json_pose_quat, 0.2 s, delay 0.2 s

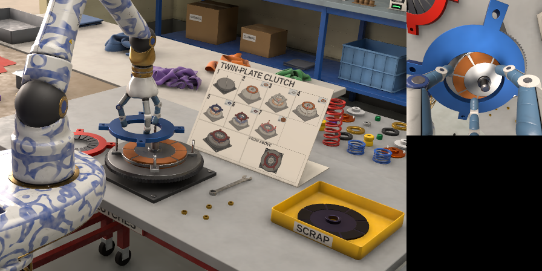R 485 120 143, 1 -1 -100, 50 -86 1, 87, tips 0 -51 147, 44 26 147, -45 26 147. Base. Camera -734 -1134 822, 71 60 -37, 66 -75 6
{"arm": {"position": [0.485, 0.120, 0.143], "rotation": [0.006, 0.966, 0.260, 0.002], "gripper": 0.087, "thumb": [0.000, -0.051, 0.147], "index": [0.044, 0.026, 0.147], "middle": [-0.045, 0.026, 0.147]}, "base": [0.000, 0.000, 0.000]}

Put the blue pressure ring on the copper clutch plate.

{"arm": {"position": [0.491, 0.070, 0.147], "rotation": [0.009, 0.966, 0.259, 0.001], "gripper": 0.142, "thumb": [0.000, -0.098, 0.135], "index": [0.086, 0.058, 0.130], "middle": [-0.087, 0.058, 0.130]}}
